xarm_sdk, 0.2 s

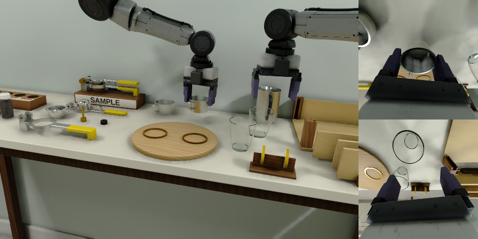R 213 -187 140, 0 0 -100, 18 -98 0, 88. L 307 26 77, 0 0 -100, -18 -98 0, 69. Base. Camera -586 -129 331, 91 22 -34, 25 -97 4
right.set_servo_cartesian([213.1, -186.7, 140.1, -179.7, 0.2, 10.4])
right.set_gripper_position(796)
left.set_servo_cartesian([307.3, 25.7, 76.8, -180.0, 0.0, -10.6])
left.set_gripper_position(622)
base.move(0.0, 0.0, 0.0)

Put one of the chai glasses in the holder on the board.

right.set_servo_cartesian([229.9, -169.5, 119.0, -179.7, -0.1, 10.4])
left.set_servo_cartesian([252.6, 16.8, 76.9, -180.0, 0.0, -11.8])
left.set_gripper_position(550)
base.move(0.0, -0.1, 0.0)
